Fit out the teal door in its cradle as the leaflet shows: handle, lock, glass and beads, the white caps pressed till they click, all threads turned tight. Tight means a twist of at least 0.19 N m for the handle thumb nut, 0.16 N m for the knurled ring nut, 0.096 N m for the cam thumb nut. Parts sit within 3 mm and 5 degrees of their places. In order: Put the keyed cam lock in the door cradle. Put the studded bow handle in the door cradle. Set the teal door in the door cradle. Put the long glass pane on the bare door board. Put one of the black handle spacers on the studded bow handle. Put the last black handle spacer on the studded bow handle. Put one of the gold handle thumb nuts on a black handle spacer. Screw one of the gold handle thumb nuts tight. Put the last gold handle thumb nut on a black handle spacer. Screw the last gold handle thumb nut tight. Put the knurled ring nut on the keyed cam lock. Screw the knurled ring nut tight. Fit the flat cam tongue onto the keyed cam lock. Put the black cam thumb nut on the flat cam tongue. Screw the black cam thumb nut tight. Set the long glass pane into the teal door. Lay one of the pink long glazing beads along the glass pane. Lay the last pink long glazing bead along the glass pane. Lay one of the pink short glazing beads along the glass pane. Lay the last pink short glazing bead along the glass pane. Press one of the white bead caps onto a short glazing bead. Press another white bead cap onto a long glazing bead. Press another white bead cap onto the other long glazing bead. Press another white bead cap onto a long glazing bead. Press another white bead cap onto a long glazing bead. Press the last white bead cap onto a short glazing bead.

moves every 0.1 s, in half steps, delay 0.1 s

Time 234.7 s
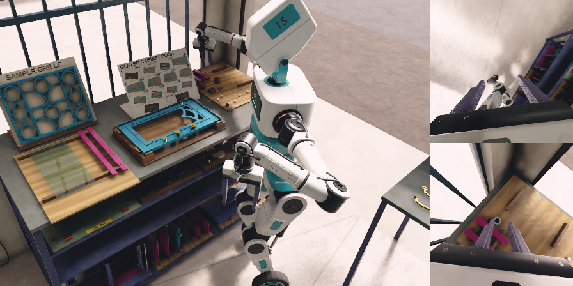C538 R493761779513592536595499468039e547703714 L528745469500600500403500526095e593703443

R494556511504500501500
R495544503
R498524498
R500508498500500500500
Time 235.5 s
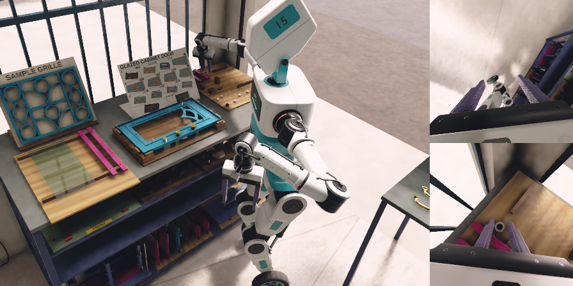C538 R493774783514591539594500467039e544705713 L528745469500600500403500526095e593703443

R496512499
R492524500500498502500
R494526499
R498520498
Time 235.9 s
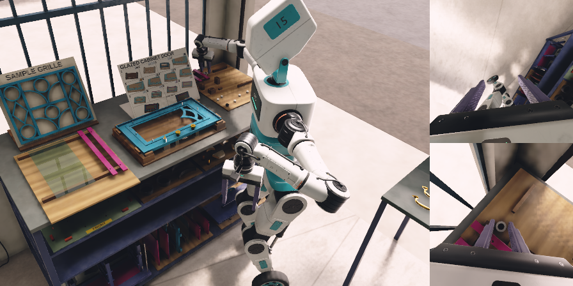C538 R492777783513591539595500468039e543706713 L528745469500600500403500526095e593703443

hold
R500504500
R500500500500500500461
hold
hold
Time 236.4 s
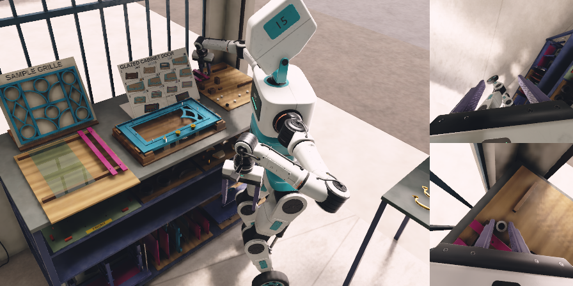C538 R492779783513591539595500468039e543707713 L528745469500600500403500526095e593703443

hold
hold
hold
R500474500
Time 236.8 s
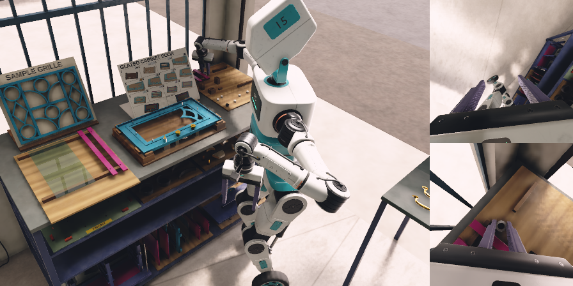C538 R492779783513591539595500468029e543707713 L528745469500600500403500526095e593703443

R500446498
R499426486500494500500
R494416471500486500500
R493404456500480498500
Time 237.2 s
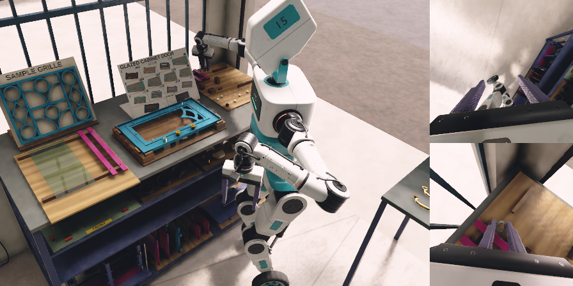C538 R491770782512591539595501470029e546704714 L528745469500600500403500526095e593703443

R491400443498478498500
R488418421498476498500
R486444399500474498500
R483472385500474500500e534496505
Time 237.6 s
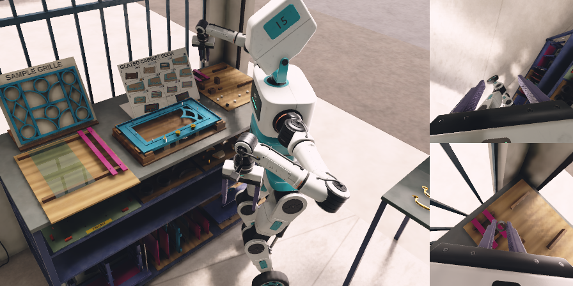C538 R489749769505591540599500486029e555700716 L528745469500600500403500526095e593703443

R482494377498476500500e523500504
R481504373498476498500e511502502
R481504373498476498500e498500500
R483502373496476499500e488502500
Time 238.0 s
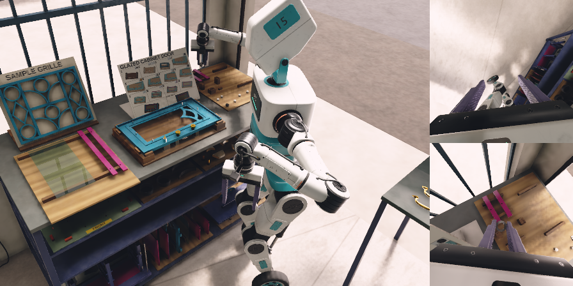C538 R485746743497591542600501505029e561699716 L528745469500600500403500526095e593703443

R483502373496476499500
R480504371498474498500
R480504371498474498500
R480502371498476498500
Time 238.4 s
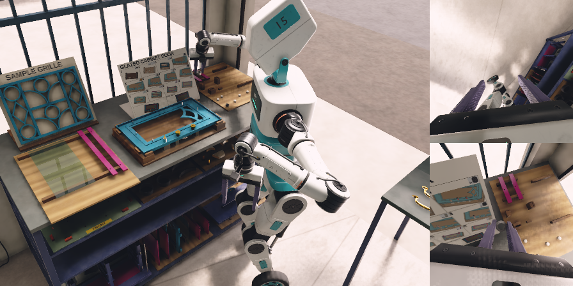C538 R482746716490591541597500524029e557700716 L528745469500600500403500526095e593703443

R479502374498476498500
R476502372498476498500
R473502373498474498500e409504473
R469502376500474498500e403504464
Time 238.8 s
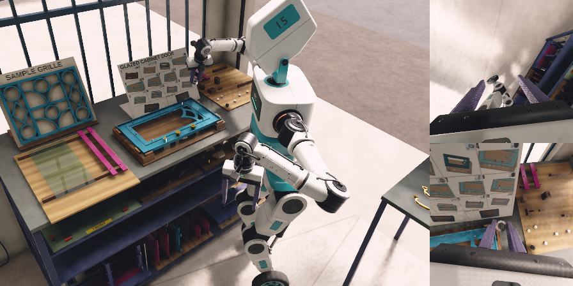C538 R477746689483591538591500541029e542702713 L528745469500600500403500526095e593703443

R465502376498476500500e404496456
R461502377498476500500e408476447 Le500498498
R455500378498474500500e414454440
R454500381500474500500e421442432
